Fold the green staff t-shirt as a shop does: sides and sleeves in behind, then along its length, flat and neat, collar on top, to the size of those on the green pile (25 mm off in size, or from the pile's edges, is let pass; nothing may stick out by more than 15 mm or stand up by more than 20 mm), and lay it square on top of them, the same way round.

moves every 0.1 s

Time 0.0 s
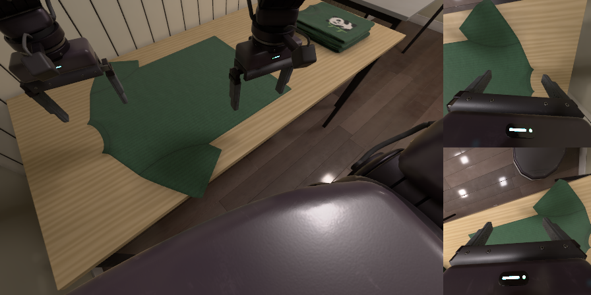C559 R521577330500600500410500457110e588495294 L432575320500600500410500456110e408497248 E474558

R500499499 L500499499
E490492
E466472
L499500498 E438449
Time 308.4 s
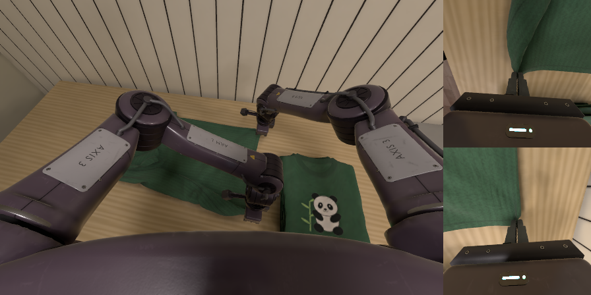C558 R546679382505597525520474595002e565567307 L525671289500600500521500598002e462568306 E500558

R500500498 L497485501
R500500498 L497484501
R500500498 L497484500
R500500498 L497484500
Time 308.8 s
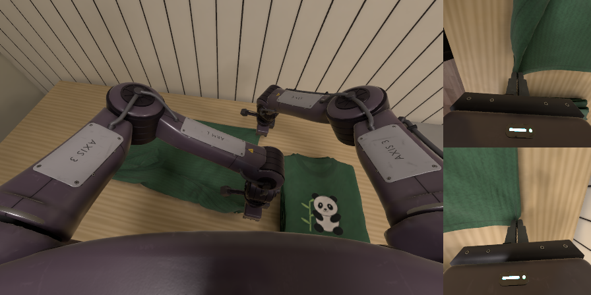C558 R546680382505597525520474595002e565568307 L524664289500600500521500598002e460564307 E500558

R500500498 L497484500
L498485500
R499500498 L497486500
R500500498501501499500 L497487500
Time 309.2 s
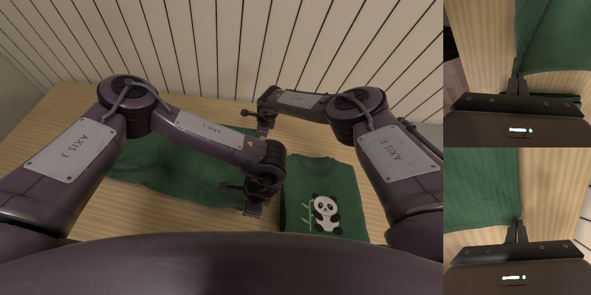C558 R546680382505597525520474595002e565568307 L523658290500600500521500598002e458561308 E500558

L498488500
R500499498 L498490499e499488502
L499492499e503487501
L499494499e501488501
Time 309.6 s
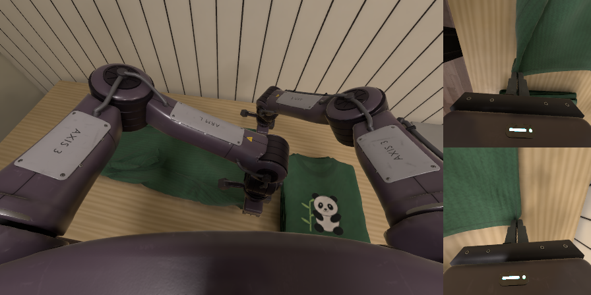C558 R546680382506596526521474594002e565568307 L523653290500600500521500598002e458556308 E500558

R499499499 L499496499e500490501
hold
hold
hold
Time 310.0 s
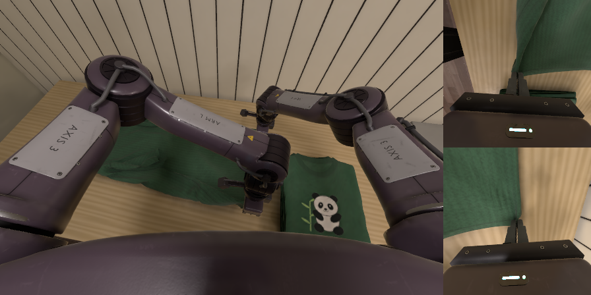C558 R546680382506596526521474594002e565568307 L522652290500600500521500598002e458554309 E500558

R500499498 L499499499
hold
hold
hold
R500499498
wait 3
L499501499
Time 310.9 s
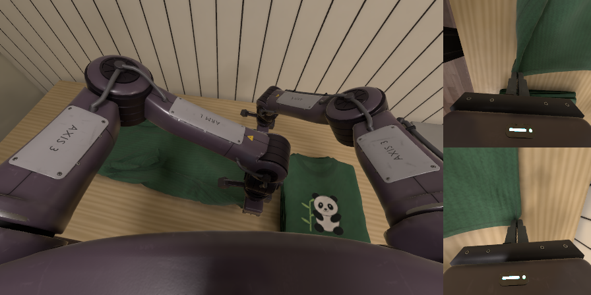C558 R546680382506596526521474594002e565568307 L522652290500600500521500598002e458554309 E500558

L500503498
L501505497
L501507497
L501509496
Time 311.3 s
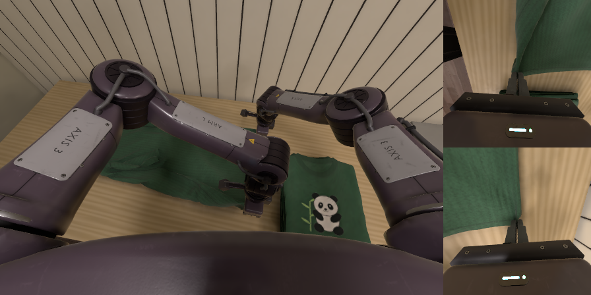C558 R546680382506596526521474594002e565568307 L523655289500600500521500598002e459555308 E500558

L502511496
L502512496500499500500
L502512496
L502512496
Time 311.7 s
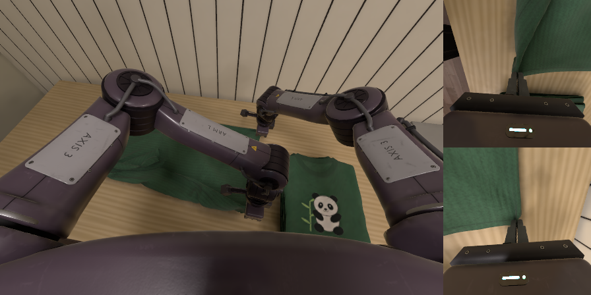C558 R546680382506596526521474594002e565568307 L524661288499600500520500598002e461559307 E500558

L502512497
L502511497
L501509498
L500508500
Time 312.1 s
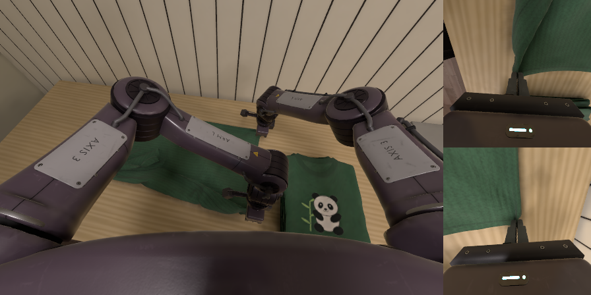C558 R546680382506596526521474594002e565568307 L525665288500600500520500598002e463562306 E500558

L501507501
L502506503
L501506505
L501505507
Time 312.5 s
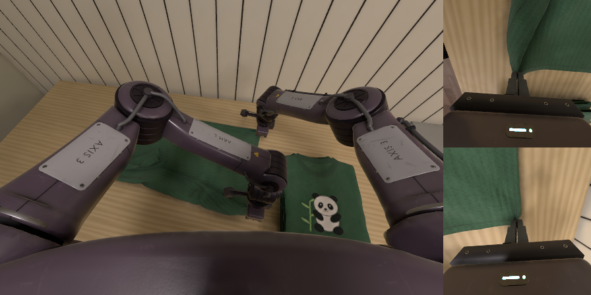C558 R546680382506596526521474594002e565568307 L526669290500600500520500598002e464564306 E500558

L502505508
L503505510e499508498
L502505510e497511498
L501505510
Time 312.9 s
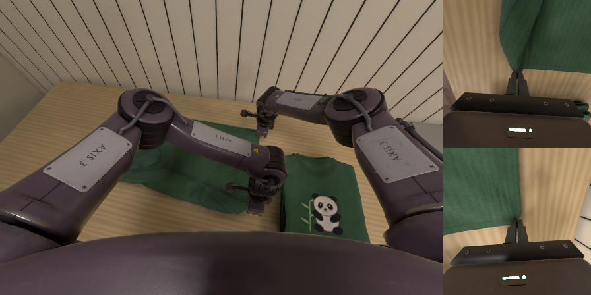C558 R546681382506596526521474594002e565568307 L527671294500600500520500598002e464567305 E500558

L502505509
L502504509
L502504508
L501505508
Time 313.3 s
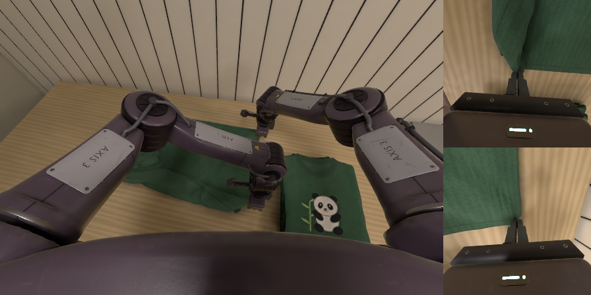C558 R546681382506596526521474594002e565568307 L529674299500600500520500598002e465568305 E500558

L501505508e499506498
L501505508e499510497
L500505508e500509497
L501505508e501507497
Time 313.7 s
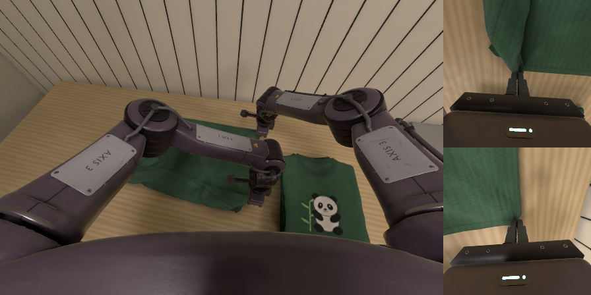C558 R546681382506596526521474594002e565569307 L529677303500600500520500598002e465571303 E500558

L501504508e503504498
L501504507
L501503505
L501502503
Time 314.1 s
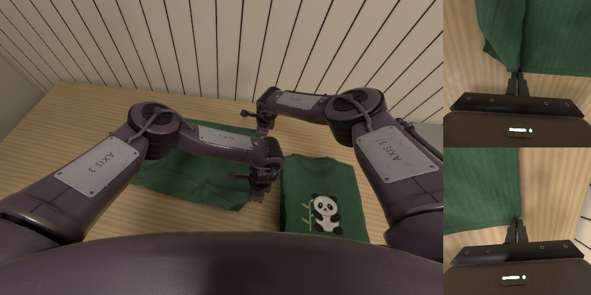C558 R546681382506596526521474594002e565568307 L530678306500600500520500598002e466573303 E500558

L500501501e500505498
L499500500
hold
L499499500500500500500
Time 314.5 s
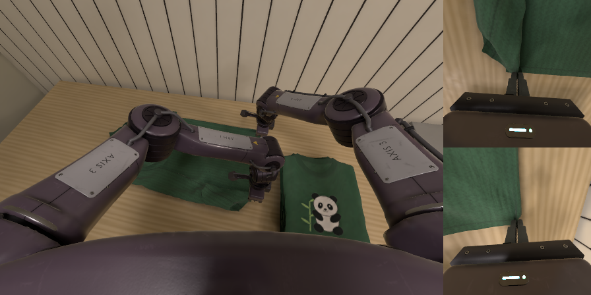C558 R546681382506596526521474594002e565569307 L530679306500600500520500598002e466574302 E500558

hold
L499500499500500500510
L499500499500500500508
L499499499500500500515
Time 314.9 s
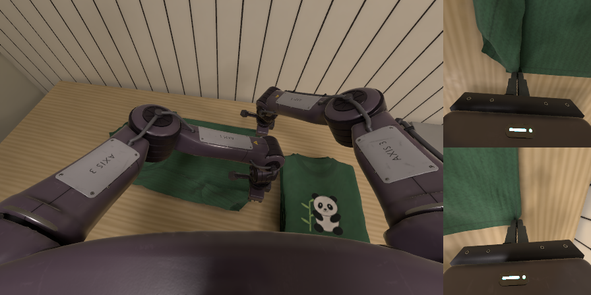C558 R546681382506596526521474594002e565569307 L530679306499600500521500598002e466574302 E500558

hold
L500499500500500499520
hold
L499499500500501500507
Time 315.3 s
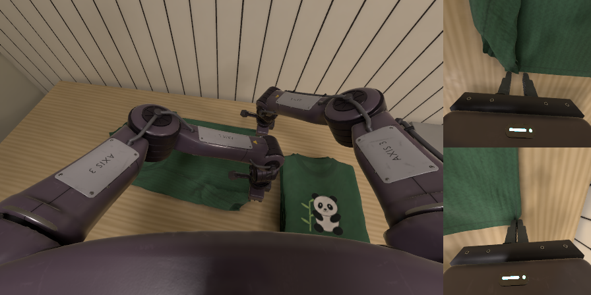C558 R546681382506596526521474594002e565569307 L531679307500600499521500598029e466574302 E500558

hold
L499498499500500500504
L499497499
L499496499500500500503
